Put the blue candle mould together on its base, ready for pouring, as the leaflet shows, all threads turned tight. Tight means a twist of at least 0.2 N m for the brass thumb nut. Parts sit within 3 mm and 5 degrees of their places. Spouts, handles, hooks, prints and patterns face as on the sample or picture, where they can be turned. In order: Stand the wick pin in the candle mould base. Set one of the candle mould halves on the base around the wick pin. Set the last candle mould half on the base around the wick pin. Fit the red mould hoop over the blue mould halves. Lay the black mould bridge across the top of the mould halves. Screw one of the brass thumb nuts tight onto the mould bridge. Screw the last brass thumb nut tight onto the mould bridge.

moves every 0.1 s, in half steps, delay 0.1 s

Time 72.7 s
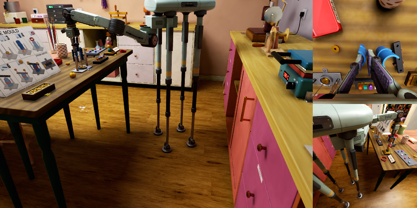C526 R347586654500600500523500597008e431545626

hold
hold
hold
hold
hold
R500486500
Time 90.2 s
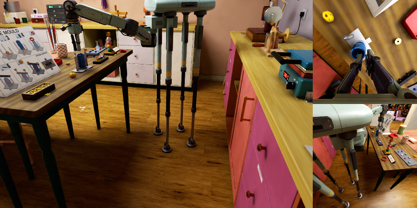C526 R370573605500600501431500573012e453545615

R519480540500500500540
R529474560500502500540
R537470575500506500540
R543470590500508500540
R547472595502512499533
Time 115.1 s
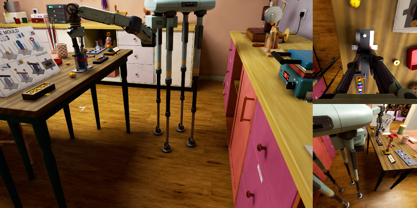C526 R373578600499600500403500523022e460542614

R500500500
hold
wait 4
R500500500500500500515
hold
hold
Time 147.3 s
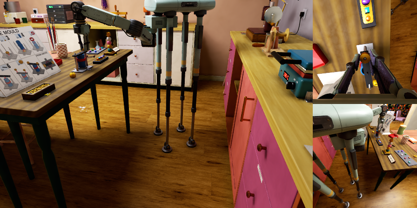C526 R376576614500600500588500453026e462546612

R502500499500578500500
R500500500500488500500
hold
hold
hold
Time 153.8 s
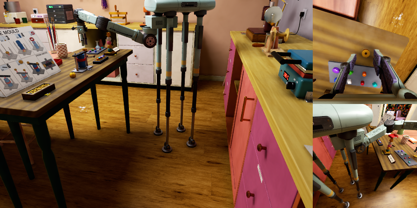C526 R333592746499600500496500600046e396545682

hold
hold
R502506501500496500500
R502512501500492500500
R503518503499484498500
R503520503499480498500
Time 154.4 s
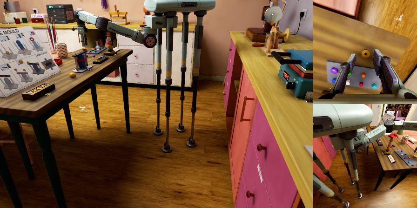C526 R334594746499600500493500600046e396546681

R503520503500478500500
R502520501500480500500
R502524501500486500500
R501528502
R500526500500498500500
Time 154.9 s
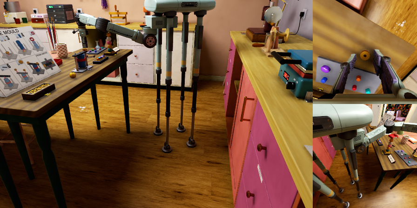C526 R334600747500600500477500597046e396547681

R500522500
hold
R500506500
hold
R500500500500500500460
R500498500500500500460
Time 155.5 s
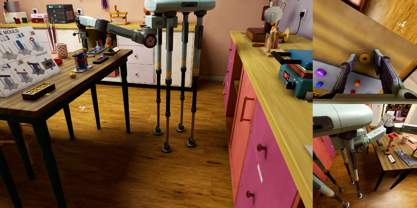C526 R334604747500600500476500597046e395549680

R500498500500500500460
R500500500500500500460
hold
hold
hold
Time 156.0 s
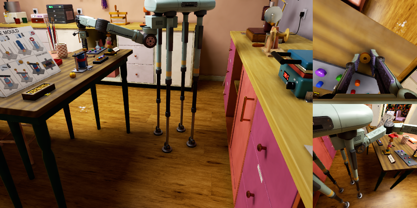C526 R334603747500600500476500597027e395549680

hold
hold
hold
R499486498
R501470496
R504446484501496502500
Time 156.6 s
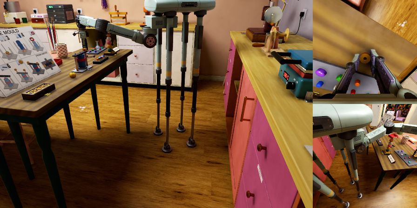C526 R334603746500600500476500597026e395549680

R510430468500492500500
R516418446500484500500
R522420430500476500500
R525422416500464500500e532468437
R525428410501454498500e532480435
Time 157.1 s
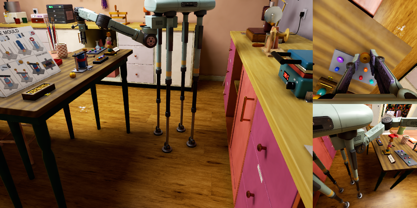C526 R337586737499600500466500594026e401540673

R525438404501442498500e538478434
R526450397499434498500e542482433
R526462391499428498500e541492429
R525474387499426498500e547494429
R525488387499426498500
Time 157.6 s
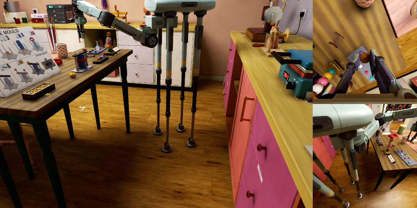C526 R344571712499600501424499565026e411535655

R524496385499426498500
R522502384499426498500e548510433
R520508385499426498500e545518436
R520510385499426498500
R521508382499426498500
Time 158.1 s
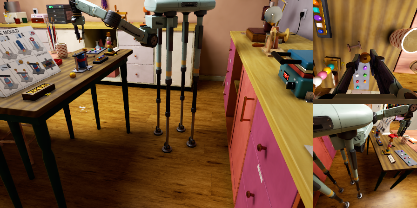C526 R350570683500600501400499506026e424535637

R521502388499428498500
R520498385500426500500
R521490386500428500500
R524488385500428500500
R524486385499428498500
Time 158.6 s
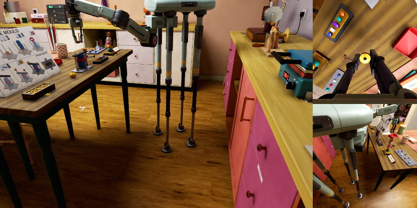C526 R355570653500600501418500443026e439533627

R524486385499432498500
R525490387498444499500e532500487
R528494384498454501500
R528498384500460500500
R527500387500466500500
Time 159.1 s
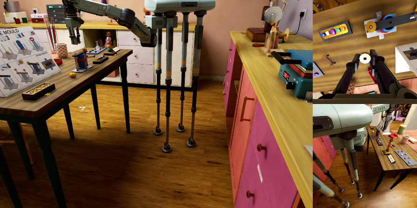C526 R362567623500600501459501409026e449532623

R527504389498476499500
R527506393498488499500
R523506404
R519508420
R515508442498500501500
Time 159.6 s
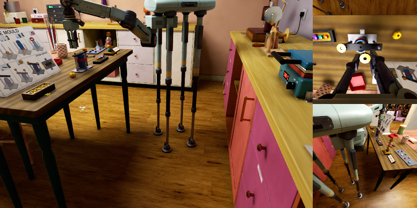C526 R369568596500600501477501403026e451535621

R510508460
R505510480
R501514496
R500512500
hold
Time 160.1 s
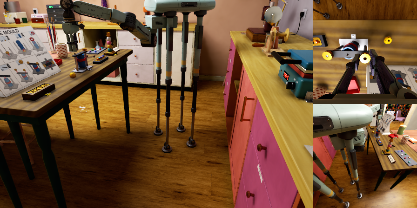C526 R371571586500600500477500403026e451537620

hold
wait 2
R498500501
R496500499
R496504499
R498508501
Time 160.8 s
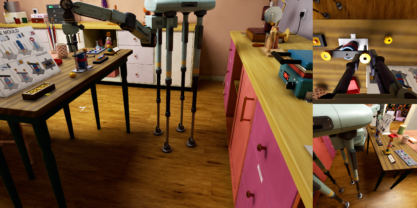C526 R371571586500600500477500403026e450537619

R500510500
R500510500
R500510500
R500512500
R500510500
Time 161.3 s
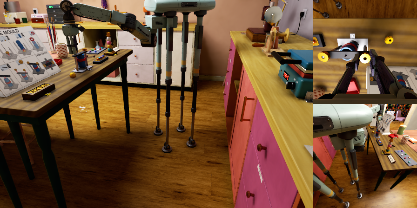C526 R370574586500600500477500403026e451538619

R500510500
R500500500500500500500
hold
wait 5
R502502499500504500500
R502502499500526500500
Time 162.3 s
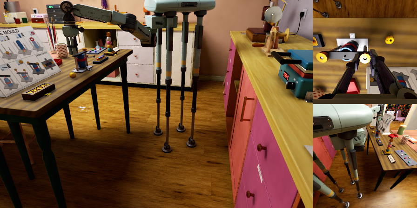C526 R370575586499600500477500403026e451539618

R502502499500552500500
R499502498500582500500
R499502498500604500500
R499502498500616500500
R499502498500614500500
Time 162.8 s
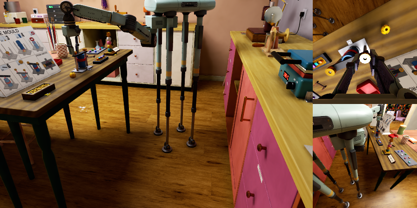C526 R370575586500600500431500428026e451540618

R498502499500614500500
R498502499500616500500
R498502499501618502500
R498502499501618502500
R498502501501618502500
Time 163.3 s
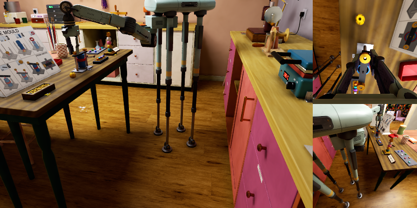C526 R370575586501600500402500521026e450543617

R496502501499616502500
R496502501501618502500
R496502501501618502500
R497502503501616502500
R497502503501616502500
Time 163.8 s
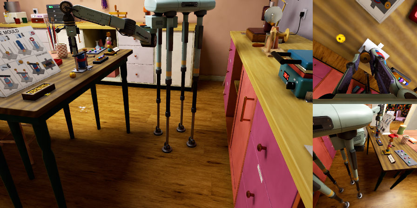C526 R370575586500600500469500595026e450545616

R499502502501618502500
R499502502501618502500
R499502504501616502500
R499502504500616500500
R499502504500616500500
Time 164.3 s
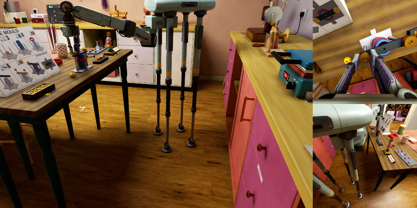C526 R370575586500600500565501576026e450547615

R501502504500616500500
R501502504502616499500
R501502504502620499500
R501502504501618502500
R502502501500616500500
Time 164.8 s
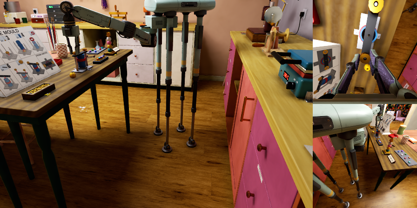C526 R370575586500600500599500484026e449548615

R502502501502616499500
R502502501502610499500
R502502501502570499500
R502502501500530500500
hold
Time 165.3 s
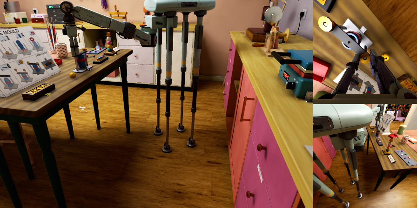C526 R370575586499600500548500412026e449549615

hold
R500500500500500500500
hold
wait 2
R502500499500496500512
R502502501502490499500
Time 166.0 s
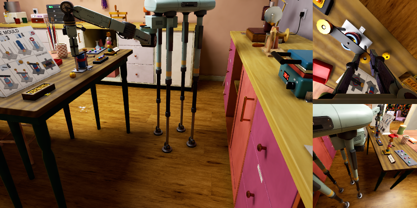C526 R370575586499600500545500411026e449549615

R502502501502468499500
R500500500500444500500
R500500500499414498500
R499500502499392498500
R499500502500380500500
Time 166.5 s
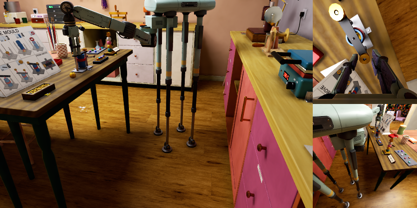C526 R370576587500600500581500441038e450549615

R498500501500378500500
R499500498500378500500
R498500501500378500500
R500498500500380500500
R500498500500376500500
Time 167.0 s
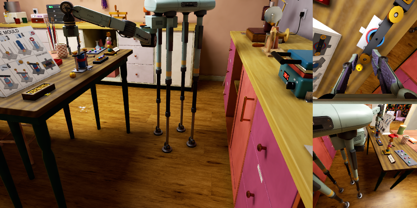C526 R370576587500600500590500543038e450547615

R499500498500376500500
R500500500500378500500
R500500500500380500500
R500500500500380500500
R499500498500380500500
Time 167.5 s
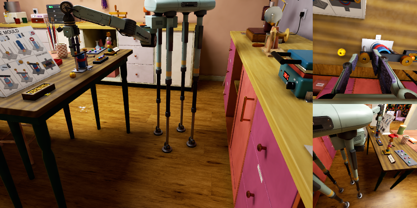C526 R370575587500600499505501600038e450545616

R499500498500376500500
R499500498500376500500
R500500500500376500500
R500498500500380500500
R500498500500378500500
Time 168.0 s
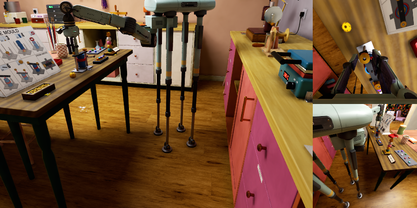C526 R370575586500600500414500552038e450543617

R502500499502376499500
R502500499502378499500
R502500499500378500500
R500500500500378500500
R500500500500378500500
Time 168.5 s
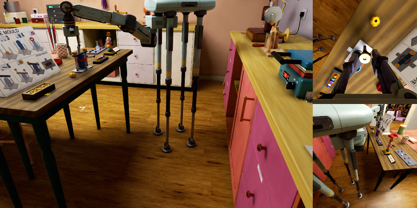C526 R370575586500600500414500449038e451540618

R500500500500378500500
R501498502499378498500e501492504
R501500502502388499461
R500500500502426499500
R502500499500476500500
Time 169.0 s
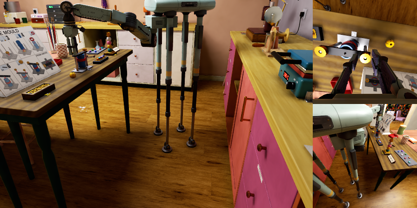C526 R370575586500600500500500400035e452537619

R500500500500524500500
R500500500500556500500
R500500500500588500500
R498500501500610500500
R498500501501622502500
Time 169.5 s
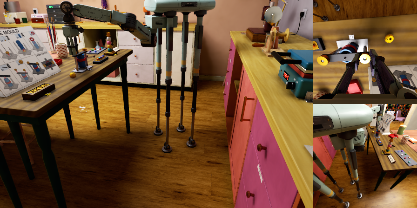C526 R370575586500600500460500408026e451538619

R498500501501622502500
R498500501501622502500
R498500501501622502500
R498500501501624502500
R498500501501622502500
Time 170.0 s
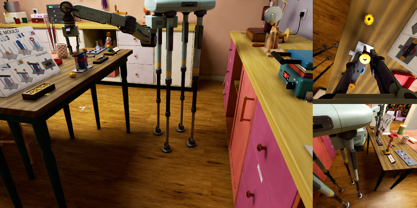C526 R370575586500600500400500492026e451541617

R498500501501624502500
R499500502501624502500
R499500502501622502500
R499500502501622502500
R499500502500622500500
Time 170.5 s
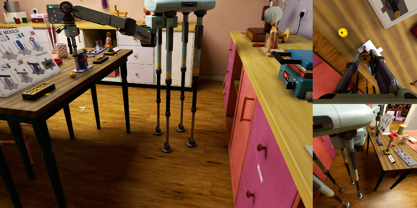C526 R370575586500600500445500584026e450544616

R499500502500626500500
R499500502501622502500
R499500502501622502500
R501500502500624500500
R501500504500622500500
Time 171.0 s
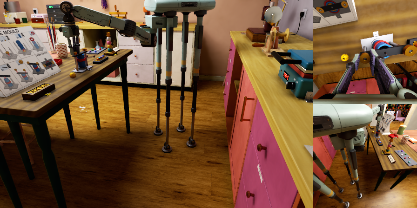C526 R370575586500600500550501587026e450546616

R501500502500622500500
R501500502500624500500
R501500502501624502500
R501500502501624502500
R502500501500624500500
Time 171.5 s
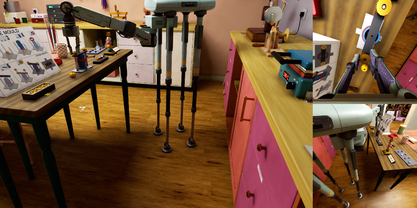C526 R370576587500600500600500497026e450548615

R502500501500622500500
R502500499500624500500
R500500500500614500500
R500500500500574500500
R500500500500530500500
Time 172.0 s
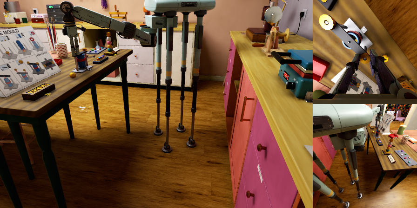C526 R370576587500600500548500412026e449549615

hold
hold
R500500500500498500512
R500500500500490500500
R500498500500470500500
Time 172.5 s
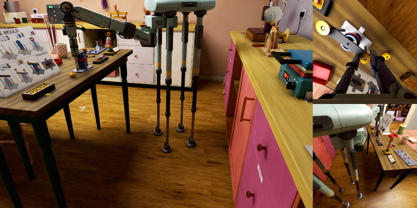C526 R370576587500600500544500410029e449549615

R500498500500444500500
R500500500500414500500
R501502502502392499500
R501500502502378499500
R500500500500376500500
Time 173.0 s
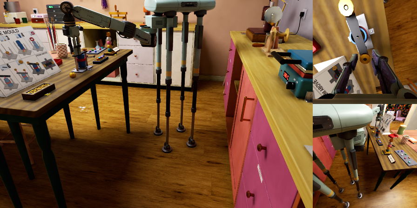C526 R370576587500600501591500458038e449548615

R499500498500380500500
R498500501500378500500
R498500501500378500500
R500500500499378498500
R499500498500376500500
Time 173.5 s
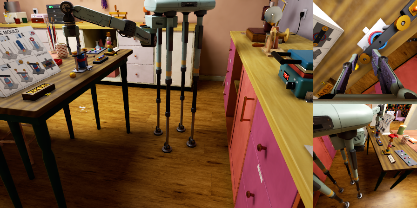C526 R370576587500600500580500560038e450546615

R498500501500378500500
R499500498500378500500e498500501
R500500500502376499500
R499500498502376499500
R499500498499376498500
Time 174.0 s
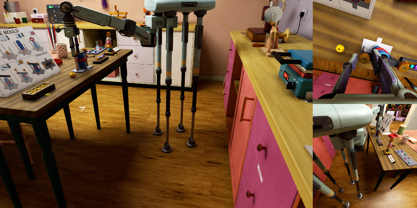C526 R370576587500600500485500599038e450545616

R500498500499378498500
R502500499500376500500
R502500499500378500500
R502500499500378500500
R500500500500376500500
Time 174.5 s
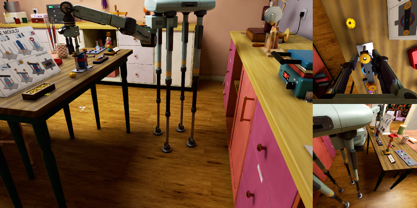C526 R370576586500600500406500533038e450543617

R500500500500378500500
R502500499501376498500
R500500500502374499500
R500500500500378500500
R501500502500378500500
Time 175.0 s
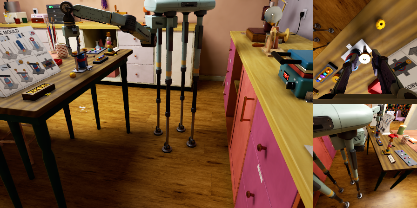C526 R370576586500600501426500432038e451540618

R501500502499376498500
R501500502499386498461
R500500500500426500500
R500500500500476500500
R500498500500522500500
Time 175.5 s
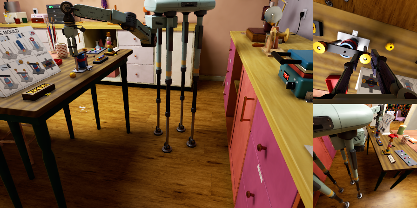C526 R370576586500600500504500400030e452537619

R500498500500554500500
R500498500501588502500
R500498500501612502500
R498498501500622500500
R498498501500622500500
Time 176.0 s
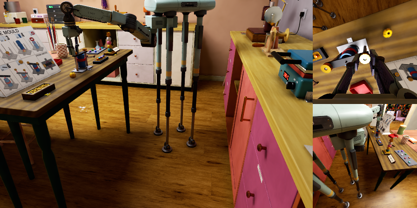C526 R370576586500600500441500419026e452539618

R498498501500624500500
R498498501501622502500
R498498501501624502500
R498498501501624502500
R498498501501624502500
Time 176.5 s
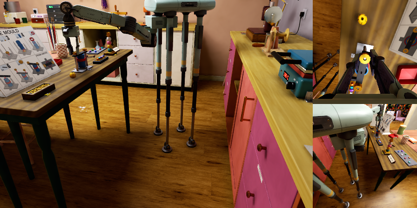C526 R370576586500600500401500514026e451542617

R499498502501622502500
R499498502501626502500
R499498502501624502500
R499498502502624501500
R499498502502624501500
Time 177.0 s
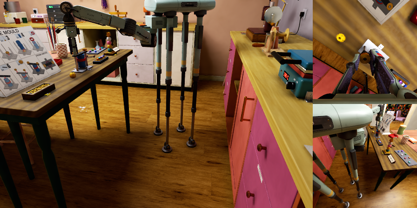C526 R370576586500600499465501594026e450544616

R499498502502624501500
R499498502501624502500
R501498502501626502500
R501498502500624500500
R501498502500624500500
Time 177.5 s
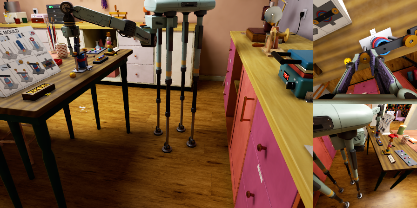C526 R370576586500600500567500574026e450546615

R501498502500624500500
R501498502500622500500
R501498502500622500500
R501498502501624502500
R501498502501622502500
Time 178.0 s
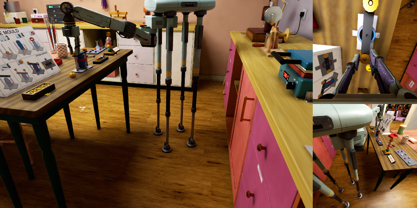C526 R370576587500600500597500475026e450548615

R502500501501622502500
R500500500501618502500
R500498500500576500500
hold
hold
